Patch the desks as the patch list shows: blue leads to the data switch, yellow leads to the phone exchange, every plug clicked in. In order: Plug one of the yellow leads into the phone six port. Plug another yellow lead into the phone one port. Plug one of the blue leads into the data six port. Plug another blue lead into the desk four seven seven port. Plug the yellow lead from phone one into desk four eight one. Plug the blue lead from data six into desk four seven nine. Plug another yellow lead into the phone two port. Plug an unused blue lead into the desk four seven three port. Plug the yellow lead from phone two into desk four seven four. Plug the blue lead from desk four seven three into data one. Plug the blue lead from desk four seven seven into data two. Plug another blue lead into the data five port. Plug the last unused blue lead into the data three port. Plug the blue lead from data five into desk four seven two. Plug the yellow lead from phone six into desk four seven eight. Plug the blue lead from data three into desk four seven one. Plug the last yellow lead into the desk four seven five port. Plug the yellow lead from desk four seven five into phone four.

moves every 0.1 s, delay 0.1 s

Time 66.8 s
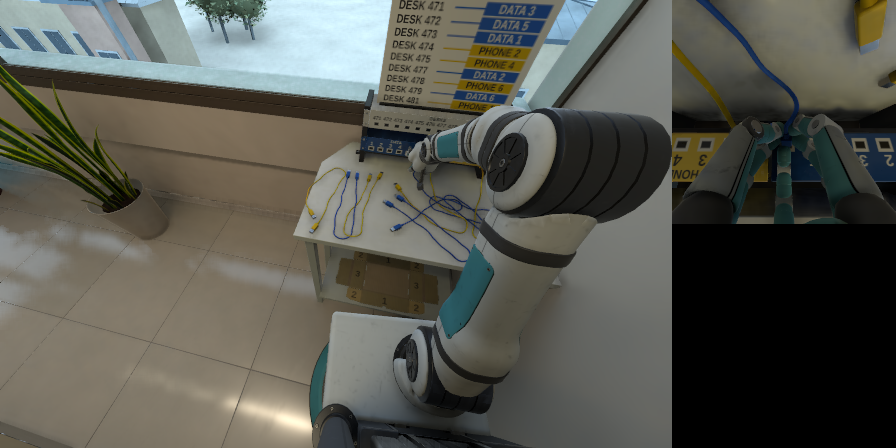C554 R580636421516572568455444569018t500490645i514497645m510512646r486520645l490497648e556537293

R501497506t500515491i481505488m486482486r512484490l523508482
R501497505502500500500
Rr511484490
Rl523508483
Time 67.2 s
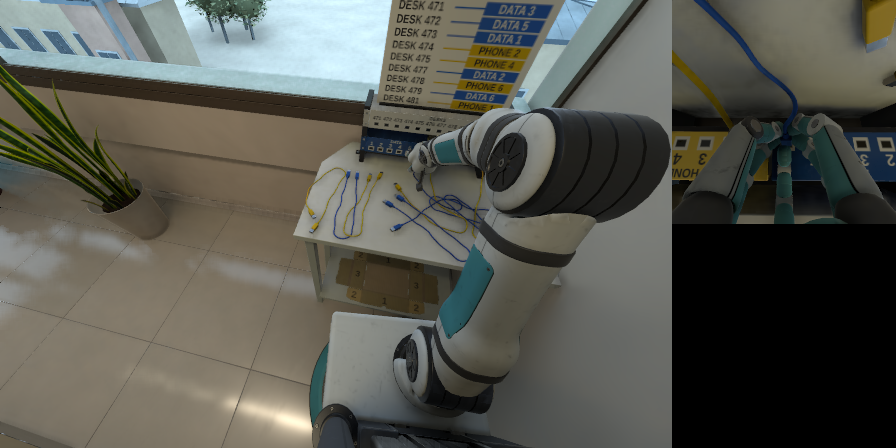C554 R580636421516569570455442568017t500489645i514496644m510511646r486520645l491497647e556537293

Rt500514492i483505490m486484488r510485491l522507484
R500494504502500500500t500512493i485505491m488486489r509487492l520507486
R500491503503499500500t500511494i487504492m489487490r508488493l518506487
R500489502t500510495i488504493m489488491r507489494l517506488
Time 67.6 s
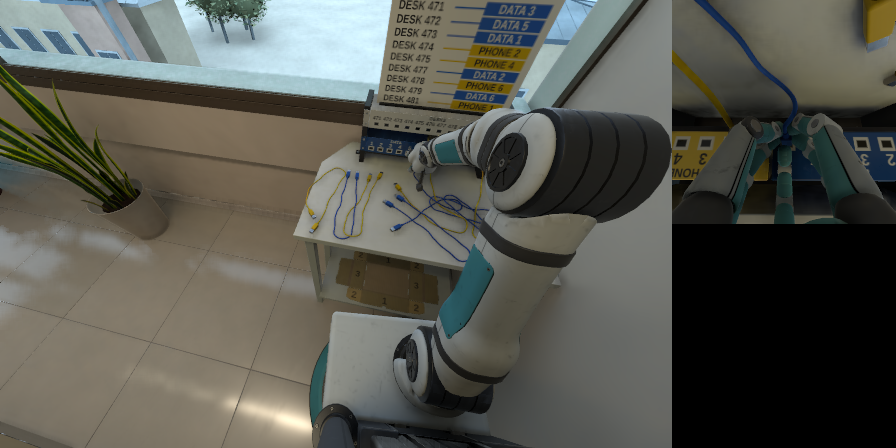C554 R580636421516569571455442567017t500489645i514496645m510511646r487520645l491497647e556537293

R500488502i489504494m490489492l516506489
R500491504502500500500t500509495m490489492r503495497l516505489
R501494507t500508496i490502495m490489492r501498499
R501495509i491502495l516504490
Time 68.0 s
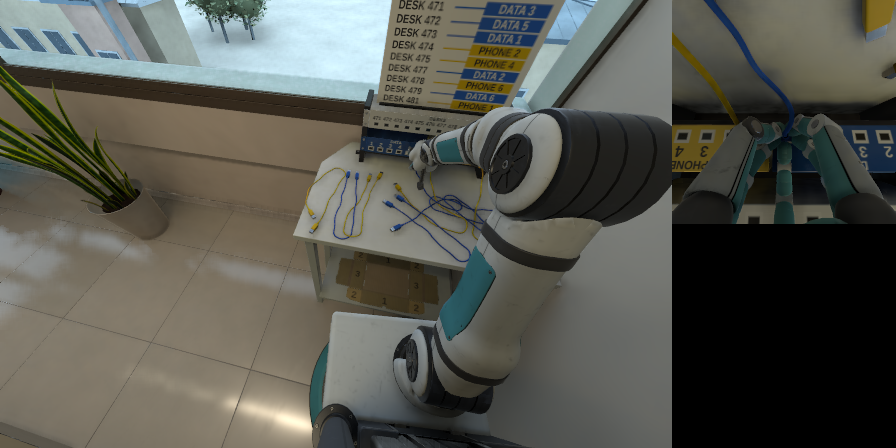C554 R580634421516568572454441566011t500490645i513496644m511512646r491513641l490497647e556536292

R501495510m490490492r500499500
R501495512l515505490
R502495513
Ri491503495
